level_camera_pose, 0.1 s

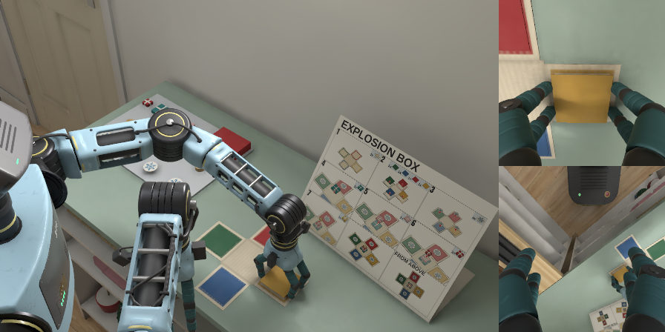R -122 827 568, 0 100 0, -15 0 99, 112, tips 19 -66 131, 19 66 131, -19 66 131, -19 -66 131. L 75 1103 798, 0 100 0, 76 0 -65, 70, tips 19 43 131, 19 -43 131, -19 -43 131, -19 43 131. Base. Camera 1121, 0 68 73, 100 0 0
R470707392500600500485500599112t500500500i500500500m500500500r500500500 L519776450500600500576500435070t500500500i500500500m500500500r500500500 B500500500

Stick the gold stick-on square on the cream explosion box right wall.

L519776449500600500576500435077t500504500i500496500m500496500r500504500
